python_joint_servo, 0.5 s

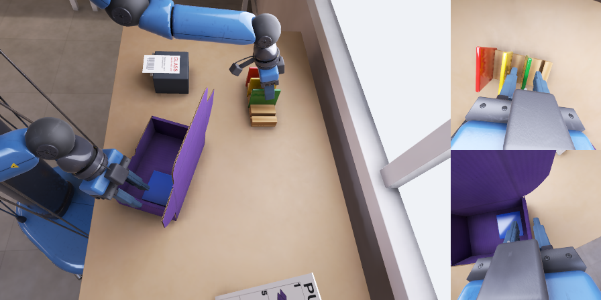R joints -28 -19 125 -20 -77 36, 412 -127 127, 57 -8 -82, -14 -99 0, 32. L joints 4 36 55 -2 -76 9, 695 271 97, 25 6 -97, 23 -97 0, 36. Torso joints 773. Base. Camera 586 -327 769, 1 48 -88, 99 13 8
right.servo_j([-0.483, -0.337, 2.173, -0.356, -1.337, 0.620])
right.gripper.move(0.032)
left.servo_j([0.076, 0.630, 0.955, -0.039, -1.332, 0.158])
left.gripper.move(0.036)
torso.move(0.773)
base.move(0.000, 0.000, 0.000)

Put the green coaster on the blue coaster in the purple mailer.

right.servo_j([-0.483, -0.335, 2.172, -0.355, -1.338, 0.620])
left.servo_j([0.077, 0.640, 0.886, -0.040, -1.273, 0.166])
left.gripper.move(0.000)
